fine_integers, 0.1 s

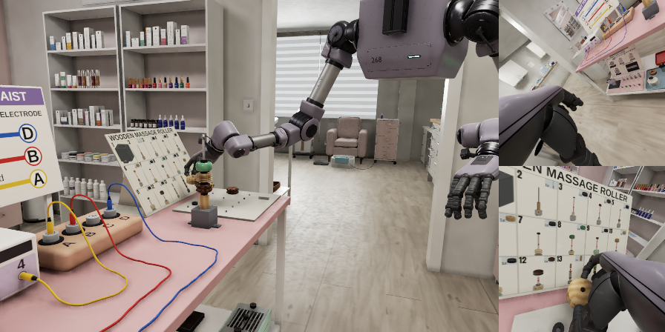R 494 -527 847, 33 -4 -94, -10 -100 1, 27, tips 14 18 108, 24 75 109, 5 43 67, -11 40 59, -27 38 54. L 292 316 897, 20 14 -97, -97 19 -17, 96, tips 15 12 123, 26 -105 124, 5 -106 125, -16 -106 122, -40 -102 103. Base. Camera 1165 587 1141, -63 -75 -18, -77 64 1
49385,-52748,84728,30696,-1452,5314,2656,1419,1779,10840,2352,7545,10938,500,4327,6681,-1144,3996,5896,-2720,3783,5403,29179,31552,89671,-18493,22233,-291,9600,1504,1198,12309,2592,-10542,12444,500,-10619,12530,-1612,-10633,12168,-3973,-10203,10318,0,0,0

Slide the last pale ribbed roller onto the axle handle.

50940,-49643,89025,31042,1123,5272,1183,1552,2590,10679,2257,6716,10686,500,4327,6479,-1142,4090,5694,-2721,3892,5212,29215,31579,89692,-18489,22223,-290,9600,1503,1196,12310,2592,-10542,12444,500,-10618,12530,-1612,-10633,12168,-3972,-10202,10319,25,-4,0
